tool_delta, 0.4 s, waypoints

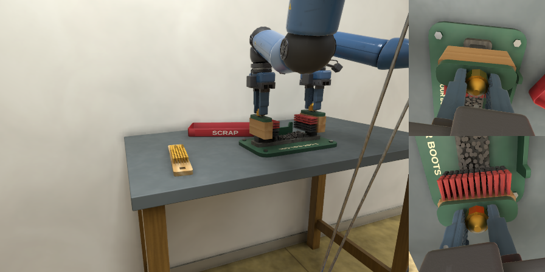R 386 130 904, 0 100 0, -40 0 91, 27. L 184 129 836, 0 100 0, -24 0 97, 27. Base. Camera 1083, -1 25 97, 100 3 0

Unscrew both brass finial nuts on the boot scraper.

R499500497500500398489 L499499496500500397488 B500500500
